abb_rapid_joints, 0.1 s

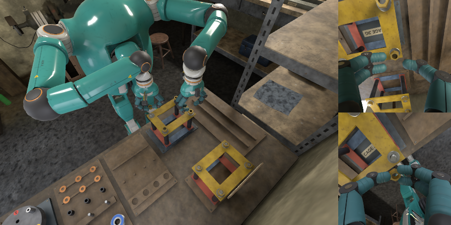R joints 88 45 -66 114 89 -94 -147, 381 -61 151, 1 0 -100, -58 -82 0, 11, tips 0 -15 129, 12 12 131, -12 14 131. L joints 96 41 -72 87 -88 91 141, 498 65 168, 1 -1 -100, 26 97 0, 27, tips 0 23 129, 12 -22 130, -12 -22 130. Torso joints 475. Base. Camera 794 -251 705, -49 34 -80, 62 79 -5
T_ROB_R: MoveAbsJ [88.4,44.8,-66.2,114.4,88.6,-94.0,-147.5], vmax, fine, tool0;
T_ROB_R: g_MoveTo 11.1;
T_ROB_R: Set_thumb [0.0,-15.3,128.8];
T_ROB_R: Set_index [11.5,12.2,130.7];
T_ROB_R: Set_middle [-11.5,13.7,130.6];
T_ROB_L: MoveAbsJ [95.7,41.4,-71.6,87.3,-88.0,90.5,140.9], vmax, fine, tool0;
T_ROB_L: g_MoveTo 27.3;
T_ROB_L: Set_thumb [0.0,22.5,129.4];
T_ROB_L: Set_index [11.5,-21.8,130.4];
T_ROB_L: Set_middle [-11.5,-21.8,130.4];
Set_torso [475.3];
Set_base [0.0,0.0,0.0];

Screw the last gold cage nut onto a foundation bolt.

T_ROB_R: MoveAbsJ [88.2,45.1,-66.2,113.7,88.6,-93.9,-148.3], vmax, fine, tool0;
T_ROB_R: g_MoveTo 0.0;
T_ROB_R: Set_thumb [0.0,-11.9,126.7];
T_ROB_R: Set_index [11.5,8.6,129.2];
T_ROB_R: Set_middle [-11.5,9.9,129.2];
T_ROB_L: MoveAbsJ [95.5,41.2,-71.8,87.1,-88.3,90.2,143.1], vmax, fine, tool0;
T_ROB_L: Set_thumb [0.0,22.7,130.2];
T_ROB_L: Set_index [11.5,-22.0,130.4];
T_ROB_L: Set_middle [-11.5,-21.7,130.8];
